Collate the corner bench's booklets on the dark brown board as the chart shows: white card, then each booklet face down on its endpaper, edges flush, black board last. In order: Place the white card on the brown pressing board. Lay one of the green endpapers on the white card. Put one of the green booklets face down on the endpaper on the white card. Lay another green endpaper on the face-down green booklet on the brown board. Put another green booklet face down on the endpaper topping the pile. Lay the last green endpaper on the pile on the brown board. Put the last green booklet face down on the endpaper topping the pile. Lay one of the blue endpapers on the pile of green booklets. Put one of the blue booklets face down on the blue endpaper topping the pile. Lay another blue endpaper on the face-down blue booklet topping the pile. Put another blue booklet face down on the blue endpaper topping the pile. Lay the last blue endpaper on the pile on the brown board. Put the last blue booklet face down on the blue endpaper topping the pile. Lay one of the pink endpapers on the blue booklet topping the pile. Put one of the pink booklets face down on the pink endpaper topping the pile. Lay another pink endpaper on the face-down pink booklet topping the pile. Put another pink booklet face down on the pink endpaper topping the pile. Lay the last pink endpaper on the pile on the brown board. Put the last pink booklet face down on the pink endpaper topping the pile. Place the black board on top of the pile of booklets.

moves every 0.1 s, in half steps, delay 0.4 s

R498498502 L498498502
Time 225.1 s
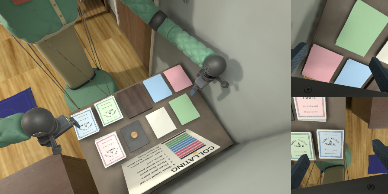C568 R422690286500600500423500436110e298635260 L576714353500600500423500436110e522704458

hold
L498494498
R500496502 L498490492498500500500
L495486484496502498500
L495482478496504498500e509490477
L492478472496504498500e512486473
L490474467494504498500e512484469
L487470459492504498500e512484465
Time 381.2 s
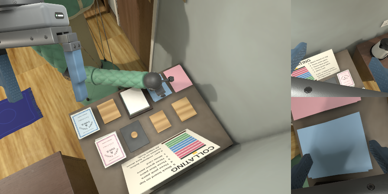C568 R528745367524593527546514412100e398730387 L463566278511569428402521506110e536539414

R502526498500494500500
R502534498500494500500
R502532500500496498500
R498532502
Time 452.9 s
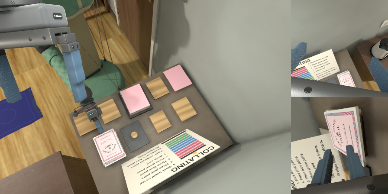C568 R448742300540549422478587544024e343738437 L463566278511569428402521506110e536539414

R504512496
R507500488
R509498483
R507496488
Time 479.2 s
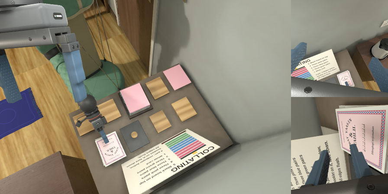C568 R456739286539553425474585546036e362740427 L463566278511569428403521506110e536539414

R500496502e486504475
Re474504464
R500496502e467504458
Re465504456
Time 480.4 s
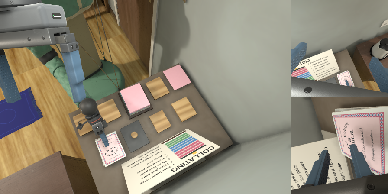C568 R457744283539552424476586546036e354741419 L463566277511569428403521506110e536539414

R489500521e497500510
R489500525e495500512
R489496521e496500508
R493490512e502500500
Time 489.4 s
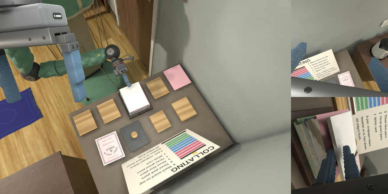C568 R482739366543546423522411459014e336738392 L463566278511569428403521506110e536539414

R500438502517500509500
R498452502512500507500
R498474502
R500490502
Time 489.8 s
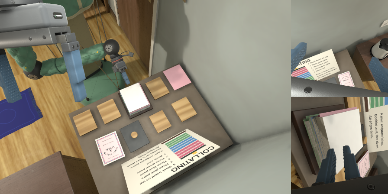C568 R481734369540558429528419449014e338739394 L463566278511569428403521506110e536539414

hold
hold
Re507496478
Re509492449
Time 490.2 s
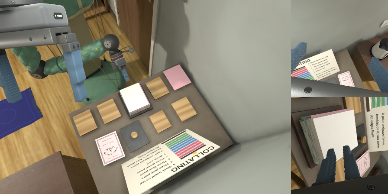C568 R481726369538565434532424443014e344740395 L463566278511569428402521506110e536539414

Re512488429
Re513486425
Re513484423
Re516482427
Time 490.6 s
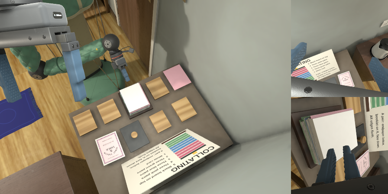C568 R481726369538565433531424444014e345739394 L463565278511569428403521506110e536539414

R500496504500500500506e518480429
R525496516e544488459
R560496534500502500500e576500501
R596494554e610506533
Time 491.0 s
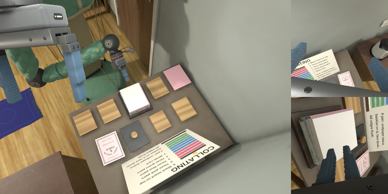C568 R481726369537564433531423444014e347736376 L463566277511569428403521506110e536539414

R616494565498502500500
R618496567
R618494565
R608502561500502500500
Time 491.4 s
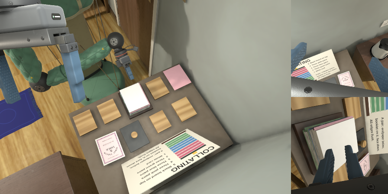C568 R489726373537564433531423444020e354735372 L462566277511569428403522506110e536539414

R602510558e601482544
R596526554e592476524
R596538554500500498500e598464492
R591548552e606450461
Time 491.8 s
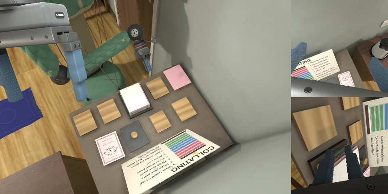C568 R517726388536564431530423444020e386734386 L463566278511569428402521506110e536539414

R583550545e605440449
R568544536502500500500e592444460
R552534529e571454478
R529520518e543472489
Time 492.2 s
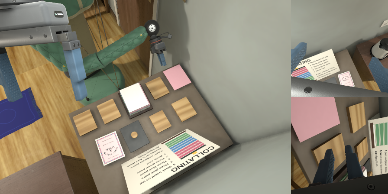C568 R535732399535563431529422444020e401730389 L463565278511569428402521506110e536539414

R508506507e520486495
Re506496496
R496498500
hold
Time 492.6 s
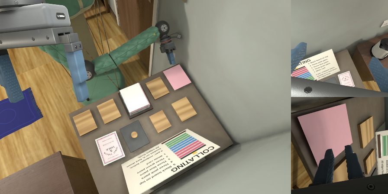C568 R549741406535563430529422445020e419719382 L464566278510569428402521506110e536539414

hold
hold
R496498500
hold
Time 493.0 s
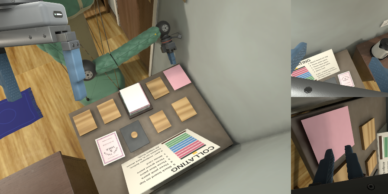C568 R549741406535563431529422444020e421717381 L463565278511569428403521506110e536539414

hold
hold
hold
R494516506498500498500
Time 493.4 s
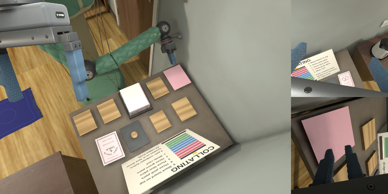C568 R549742406535563431529422444020e421717381 L463566278511569428402521506110e536539414

R491536513
R489548515
R491548511498498498500e502498496
R494546504e505494490
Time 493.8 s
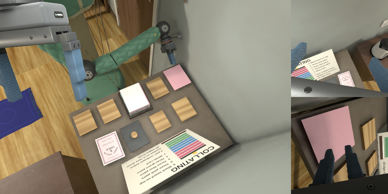C568 R549742406535563431529422444020e421717381 L463566278511569428402521506110e536539414

R498536496e506496494
R503518488
R505504484
R505492488
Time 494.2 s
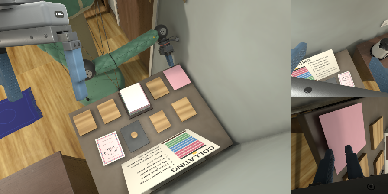C568 R548754409536561430529421446020e420719382 L463565278511569428402521506110e536539414

R500484496
R498478500
R496480502
hold
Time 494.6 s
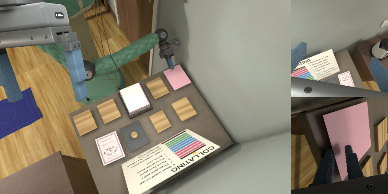C568 R549756406536561430529421446020e420718381 L463566278511569428402521506110e536539414

R498494500
R498496498500500500480
R498496500
hold
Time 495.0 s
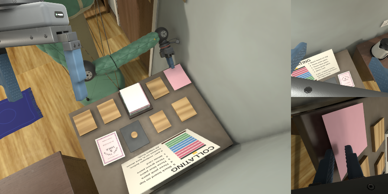C568 R549753406537561430529421446020e420718381 L463566278511569428402521506110e536539414

hold
hold
hold
hold
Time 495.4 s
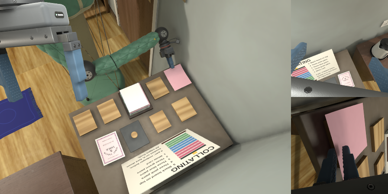C568 R549753406537562430529421446001e420718381 L463566278511569428402521506110e536539414

hold
R496496500
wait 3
R500474494488500493500
R503450488475500486500
R505432486467500482500
R507422484463500482500e530470470
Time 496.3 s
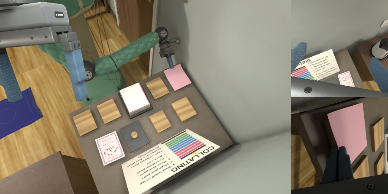C568 R549753406537562430529421446001e420718381 L463566278511569428402521506110e536539414

R509408481463500480500e534464464
R509400481463500480500e536462462
R505404484469500484500e532466466
R501414486475500487500e515482481
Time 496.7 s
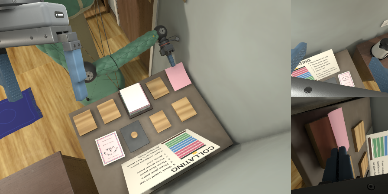C568 R550743404542544421521410461001e422716378 L463566278511569428402521506110e536539414

R487430485486502493500e488506495
R469450482e462528502
R444462471e428550506
R423468461e399566514
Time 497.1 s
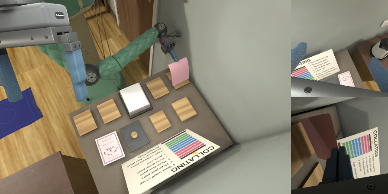C568 R552724400546519413509402483001e428709370 L463566278511569428402521506110e536539414

R405476452498502498500e388562503
R394480444e385552491
R390484443e385542483
R390490443
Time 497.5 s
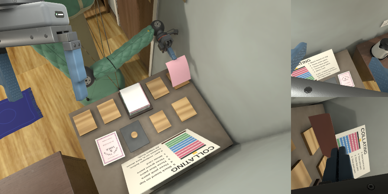C568 R542713394546515412507401487001e415718370 L463565278511569428402521506110e536538414

R384496441502502502500
R380500437506504504500e391508447
R372504434510504505500e380502445
R374504434512504505500e379496449
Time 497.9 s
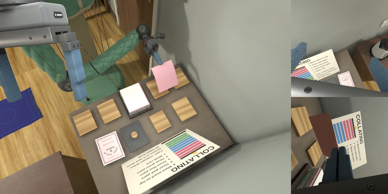C568 R523710384545515412506401487001e397725368 L463566278511569428402521506110e536539414

R386504441512504505500e387492459
R413502457510502505500e416490469
R453500479
R486500495
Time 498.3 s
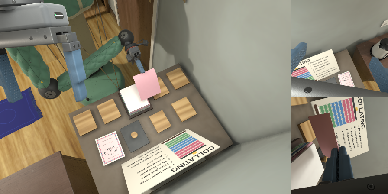C568 R499710370543521412509402481001e373728358 L463566278511569428402521506110e536539414

hold
hold
hold
hold
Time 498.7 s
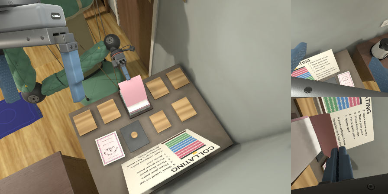C568 R483711362542528414512404475001e354726352 L462566277511569428403522506110e536539414

hold
R500498504
hold
hold
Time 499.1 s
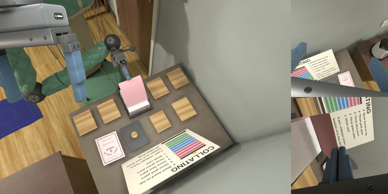C568 R484711362542528413512404475001e354726352 L463566278511569428402521506110e536539414

hold
hold
R500522502508500504500
R502546502516500507500
R500564502525500511500
